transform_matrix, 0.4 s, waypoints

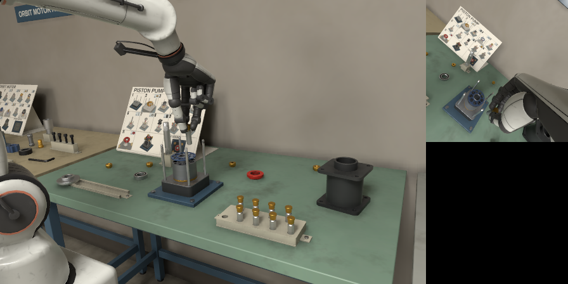R 504 -78 232, 0 -1 -100, 99 11 0, 5, tips 22 52 176, 34 76 177, 8 79 178, -14 60 79, -31 60 73. Base. Camera -209 -585 432, 82 49 -28, 50 -86 -5
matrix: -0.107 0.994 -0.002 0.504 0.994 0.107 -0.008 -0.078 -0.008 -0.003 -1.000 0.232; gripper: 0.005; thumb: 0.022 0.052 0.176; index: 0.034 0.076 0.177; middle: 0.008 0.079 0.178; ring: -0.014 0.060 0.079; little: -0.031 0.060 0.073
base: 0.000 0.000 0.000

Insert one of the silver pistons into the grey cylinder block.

matrix: 0.009 1.000 0.006 0.531 1.000 -0.009 -0.005 -0.025 -0.005 0.006 -1.000 0.211; gripper: 0.000; thumb: 0.023 0.061 0.173; index: 0.033 0.071 0.176; middle: 0.008 0.074 0.175
